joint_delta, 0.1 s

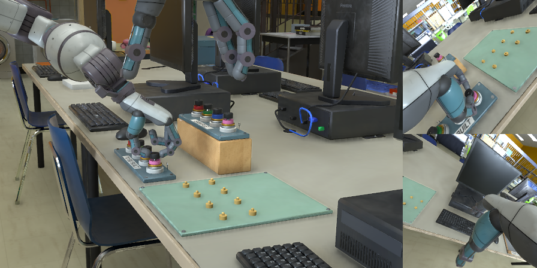R joints 83 90 -39 129 75 -72 41, 585 -420 342, 0 0 -100, 100 0 0, 119, tips 21 -14 152, 30 130 154, 6 130 155. L joints 92 64 -89 128 28 -62 71, 619 210 40, 4 0 -100, -99 14 -4, 8, tips 25 -37 133, 27 -77 135, 9 -54 86. Torso joints 406. Base. Camera 459 -1160 428, 19 95 -23, 98 -20 1

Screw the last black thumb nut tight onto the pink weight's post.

L525516477486542584400492t500492496i501508496m500500496 B500500500
